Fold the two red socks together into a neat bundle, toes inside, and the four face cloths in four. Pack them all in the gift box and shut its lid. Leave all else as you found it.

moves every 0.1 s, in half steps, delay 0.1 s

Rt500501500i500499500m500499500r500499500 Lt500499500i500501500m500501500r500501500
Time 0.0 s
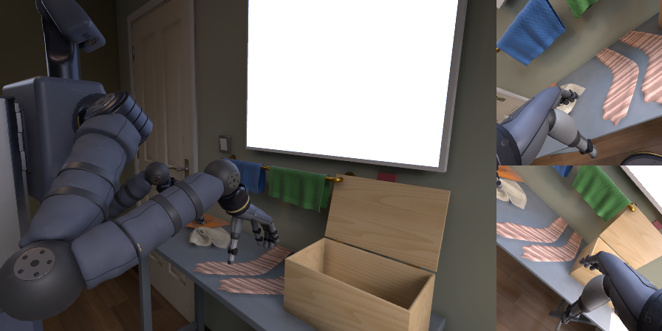C509 R502578408500600500563500578096t515488623i521606624m504606625r487607622l472604602e437552332 L451591480500600500437500422096t515512623i521394624m504394625r487393622l472396602e366583472

R501502511t500504501i500498501r500498500l500498501 L503500497500502500500t500497501i500502501r500502500l500501501
R503506526t500513503i500493502m500496500r500495500l500496502 L510502495500506500500t500490503i500505502m500504501r500504500l500503502e506498516
R506510537t500504501i500496501m500495500l500497502 L515502492500510500500t500498501i500502501m500503500e509496526
R505514545t500506501i500496501m500499500r500494500l500496502 L519504491500512500500t500499500m500501500r500501500l500499500e509496526
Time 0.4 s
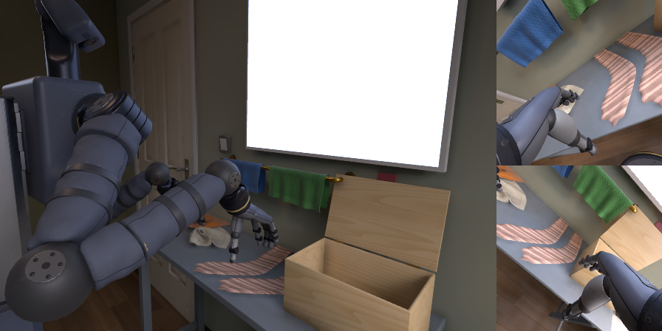C509 R502579412500600500563500578092t515495625i521601626m504604625r488603622l472601604e439553333 L452591479500600500434500424094t515506625i521398625m504396626r488396622l472398603e367583473

R508516552t500514501i500492501m500498500r500495500 L520506489500514500500t500500499i500502500m500504500r500503500l500502501e512494529
R509518555t500501500i500498500m500499500r500495500 L521506485500516500500t500495501i500501500m500501500r500505500l500503502e515492536
R512520558t500507501i500496501m500495500r500497500l500498501 L523508484500516500500t500483502i500507501m500505500r500505500l500504502e517490541
R518522559t500496499i500501499r500496500l500496502 L527510485498518499500t500497500i500504500m500504500r500504500l500503501e519488541
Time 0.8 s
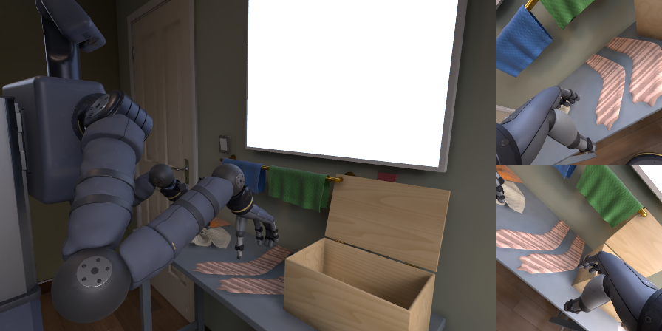C509 R504583424500600500563500578081t515502626i521595626m504601625r488597622l472598605e449557338 L457592476500600501426500432089t515504625i521400626m504399626r488401622l472401605e370582480

R525524557t500498499i500495499m500489500r500495500l501494503 L528512483498518499500t500500499m500504500r500505500l500503501e520486539
R532526555t500497499i500494499m500494500r500495500 L528512481500518500500t500503499i500501499m500504500r500505500l500501500e522484540
R537528553t500504499m500495500r500498500l500498501 L531514480500520500500t500499499i500502499m500504499r500505500l500504502e524482538
R541530552t500511500i500497500r500497500l500498501 L531514480498520499500t500497500i500503500m500504500r500504500e523480536
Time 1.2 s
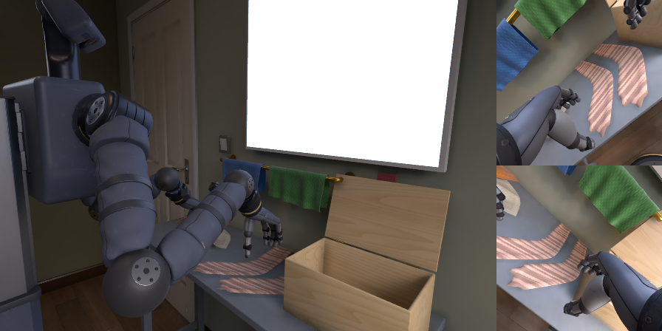C509 R510588436500600500563500578075t515501625i521590626m504592625r488591622l473592608e460562347 L463595472500600501418500443080t515500625i521405626m504404626r488407622l472404606e374579489

R545534553t500500499i500498500m500496500r500496500l500496501 L531516480498520499500t500497500i500505500m500505500r500505500l501505502e523478534
R547536551t500503500i500496500m500494500r500494500l500495501 L533516479501520498500t500496500i500505500m500505500r500504500l501504501e526478531
R549536552t500502500m500490500r500495500l500495500 L534518477501520498500i500504500m500505500r500504500l500504501e529476529
R549538552t500505500i500496500m500495500r500495500l500496500 L532518476498522499500t500497500i500505500m500505500r500503500l500503501e529474527
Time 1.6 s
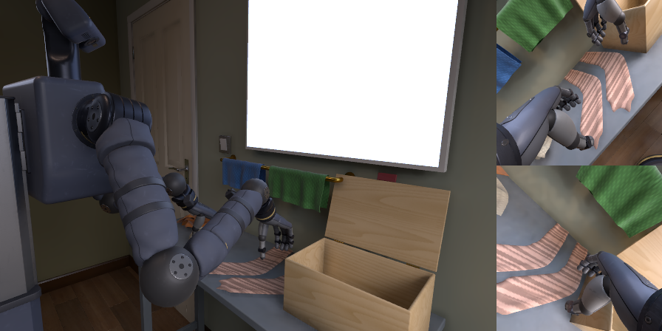C509 R520596448500600500563501578065t515506625i521586626m504587625r488586622l473587609e469565358 L471599468500600501410500457070t515495625i521411625m504411625r488412621l473410609e380574496

R549538552i500496500m500495500r500495500l500496500 L532520478498520499500t500496500i500505500m500505500r500504500l500503500e531472524
R549536552t500503500i500496500m500495500r500495500l500496500 L532520478500520500500i500505500m500505500l500503500e532472520
R550534550t500504500i500495500r500496500 L532522478500520500500t500496500i500504500m500504500r500503500l500503500e533472516
R548532550t500504500i500496500 L532524476498518499500t500496500i500503500m500503500r500503500l500503500e531470513
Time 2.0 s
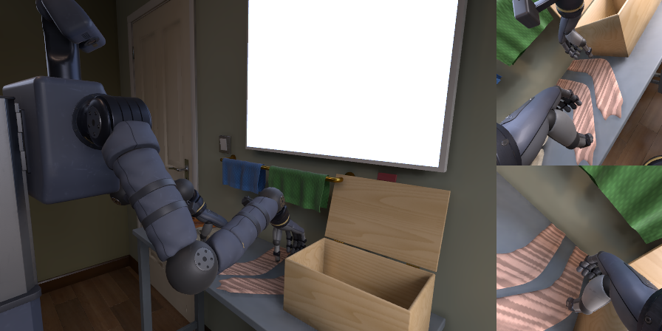C509 R532604460500600500563501578054t515511625i521581626m504579625r488580622l473581609e476568371 L478604462500600501404500472060t515491625i521417625m504417625r488416622l473414609e388568501

R547530547t500504500 L532526478498518499500t500496500i500503500m500503500r500503500e533470510
R543528546t500506499i500496499m500498499 L529526479498518499500m500501500r500503500l500503500e531472507
R541524543t501513498i500492499m500496499 L527524479500516500500t500487498i500508499m500504499e528478498
R540522541t500501500i501500500m500501500 L525524480501514498500t500496500i500503500m500502500r500502500e520488487
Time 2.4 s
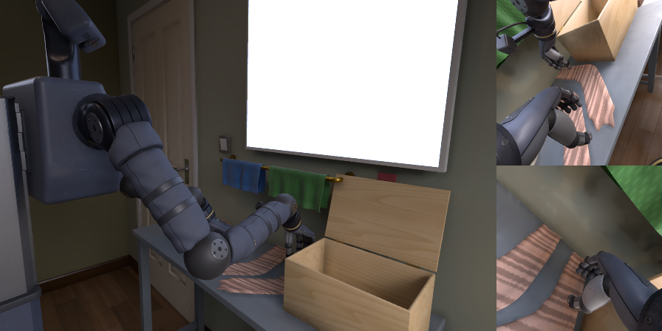C509 R542611470500600500563501578044t515517624i521576625m504577625r488579622l473581609e481569385 L485610458499600500401499485052t515487625i521420625m504419625r488420622l473418609e395561503

R537520536t500496501i500503501m500502501 L522524482499512498500t500489499i500507500m500505500l500501500
R532516532 L522522483498512499500t500504501i500498501m500501501l500501500
R529514529t500497500 L519518485500512500500i500498500r500501500
R526512526 L516516488500508500500m500499500
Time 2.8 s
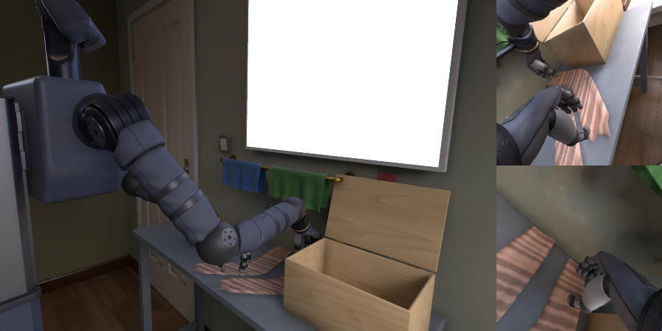C509 R550615478500600500563500578046t515516625i521578626m504578626r488579622l473581609e485568396 L490615454500600500400500495041t515480624i521425626m504423625r488421622l473419609e399559500

R517508520 L511512491500506500500
hold
R500500500
hold
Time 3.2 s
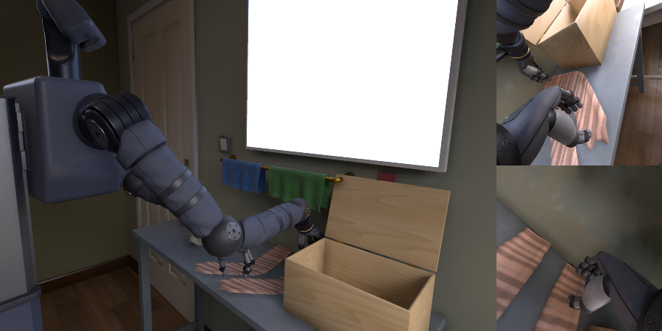C509 R553617481500600500563500578047t515516624i521578626m504578626r488579622l473581609e487566402 L492617452499600500400499499047t515484625i521422625m504422625r488422622l473419609e401558497

hold
R500504500 L500504500
R500510500 L500512500499500498500e503496505
R498516499501502498500 L500516500499500496500e501498504
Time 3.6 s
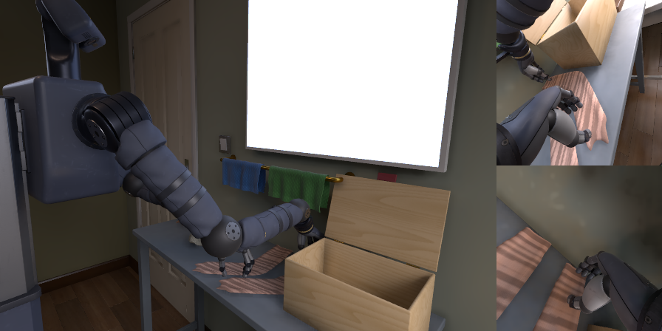C509 R553618481500600500563500578047t515516624i521578626m504578626r488579622l473581609e487566402 L492618452500600500400500499047t515484625i521422625m504422625r488422622l473419609e401559497

R498518499 L499518502e496504499
R498518499502500499500 L498518499501500498500e497504497
R500516500 L498518499499500496500
R499512498501500498500 L500512500e501498502
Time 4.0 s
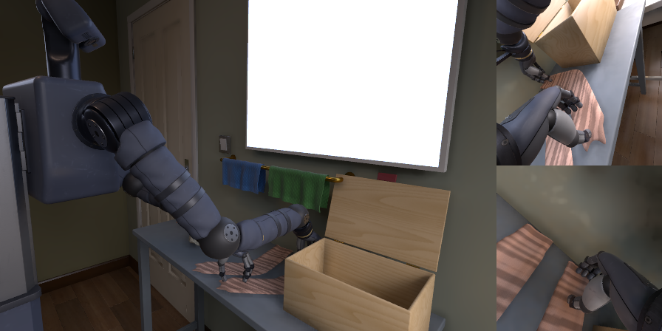C509 R553622481501600501563498577047t515516624i521578626m504578626r488579622l473581609e485567402 L492621452502600500400502499047t515484625i521422625m504422625r488422622l473419609e401559497

hold
R500500500
L498500499
hold
R500500500
R500502500 L500504500
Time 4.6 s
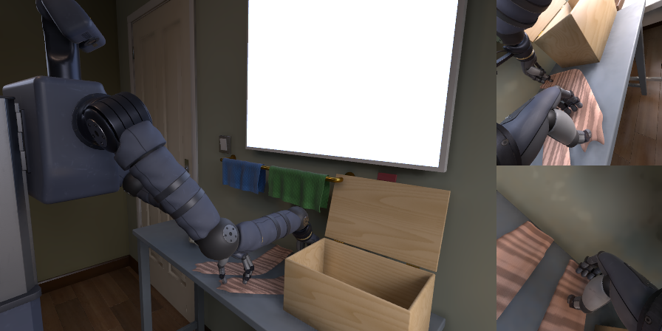C509 R553623481502600501564498577047t515516624i521578626m504578626r488579622l473581609e485568402 L492623452503600500400503499047t515484625i521422625m504422625r488422622l473419609e401558498

R500504500 L500506500
R500506500 L500504500
L500502500
R499502502 L500502500
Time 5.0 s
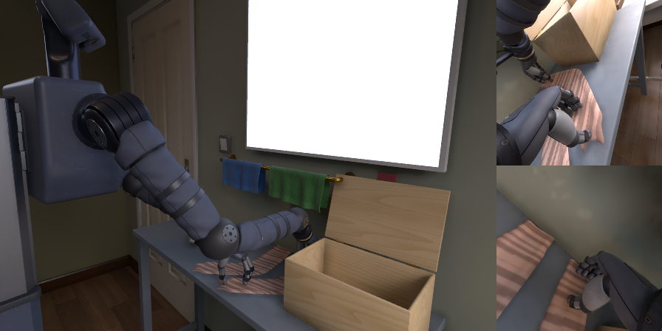C509 R553624481502600501563498577047t515516624i521578626m504578626r488579622l473581609e485568402 L492624452503600500400503499047t515484625i521422625m504422625r488422622l473419609e401559497

R500504500 L500502500
Rt500501500i500498499m500499499r500499500 L500504500t500498500i500501500m500501500r500501500
R500504500t500505499i500496499m500498499r500493500l500493500 Lt500494499i500502500r500506500l500506500
Rt501513498i500492499m500496499 Lt501486498i500507499m500503499
R500504500t501521496i500489498m500495499 L500504500t502479496i500510499m500505499r500505500l500506500
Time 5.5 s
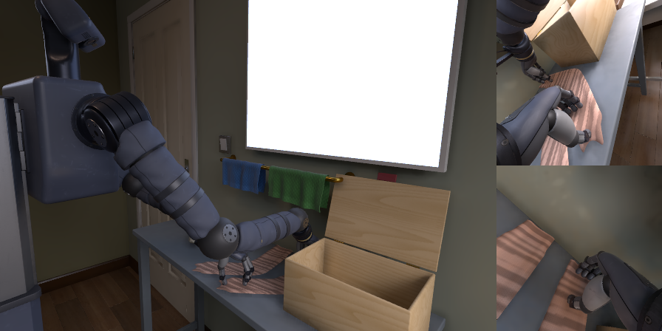C509 R553624481502600501564498577045t515516624i521576625m504577625r488577622l473579609e485568403 L492624452503600500400503499045t515483625i521423625m504423625r488423622l473421609e401559497

R500504500t501520496i500489498m500494499r500497500l500497500 Li500509499m500506499r500504500l500504500
R500504500t501510499i500494499m500495500r500496500l500496500 L500502500t500494499i500505500r500504500l500504500
Rt500500501r500494500l500495500 Lt499502501m500504500r500505500l500505500
R498504499t499495502i500500501m500498501r500494500l500494500 L500502500t499505502i500501500r500505500l500505500
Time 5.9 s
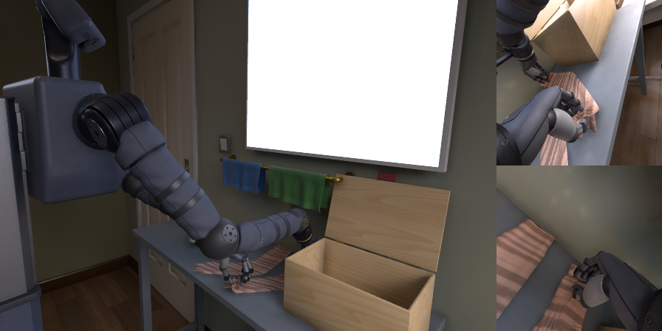C509 R553624481502600501563498577016t516537621i521564623m504570624r488570622l472572609e485568403 L492624452503600500400503499018t517464621i521432625m504429624r488430622l472428609e401559497

Rt499494502r500495500 L500504500t499505502r500504500l500504500
R500506500t499494502i500501501l500497500 Lt499504501r500503500l500503500
Rr500498500l500498500 Lt500504501i500499500
Rt499495502i500502501r499500500l500499500 Lt500505501m500500501r499500500l501500500
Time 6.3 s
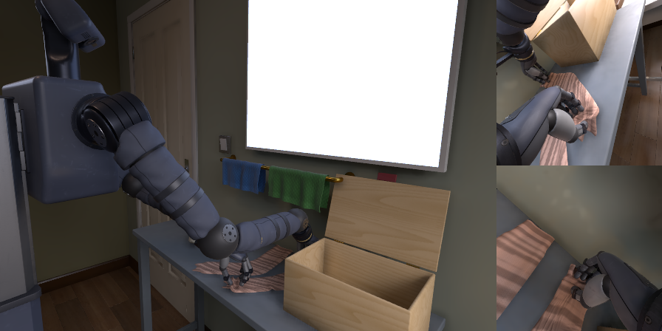C509 R553624481502600502564497577019t516533623i521565624m504568625r488563622l472566609e485568403 L492624452504600500400504499021t515468623i521433625m504431624r488436622l472434609e401559497

Rt499492502i500504501m500502501r500505500l500504500 Lt500507502i500497501m500498501r500496500l500496500
R499508498t499489502i500507501m500504501r500509500l500509500 Lt500510502i500495501m500497501r500492500l500492500
Rt500489501i500507500m500505500r500509500l500509500 L499506502t500510501m500496500r500492500l500492500
Rt500489501i500506500m500504500l500506500 L499506502t500510501i500496500
R501508498t500490501i500504500m500503500 Lt500509501i500497500m500498500
